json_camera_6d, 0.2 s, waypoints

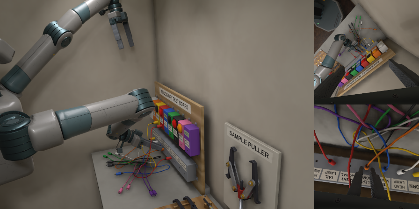R 8 226 1410, 84 37 40, -32 -25 91, 19. L -156 -304 1365, 28 94 21, 28 -29 92, 128. Base. Camera 1572, -6 -96 -28
{"right": {"position": [0.008, 0.226, 1.410], "rotation": [-0.438, 0.894, 0.092, -0.320, -0.251, 0.914], "gripper": 0.019}, "left": {"position": [-0.156, -0.304, 1.365], "rotation": [-0.919, 0.197, 0.343, 0.280, -0.288, 0.916], "gripper": 0.128}, "base": [0.000, 0.000, 0.000]}

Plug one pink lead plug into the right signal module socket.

{"right": {"position": [-0.046, 0.196, 1.390], "rotation": [-0.439, 0.882, 0.172, -0.170, -0.269, 0.948], "gripper": 0.008}, "left": {"position": [-0.156, -0.303, 1.366], "rotation": [-0.920, 0.200, 0.337, 0.274, -0.287, 0.918], "gripper": 0.128}, "base": [0.000, 0.000, 0.000]}
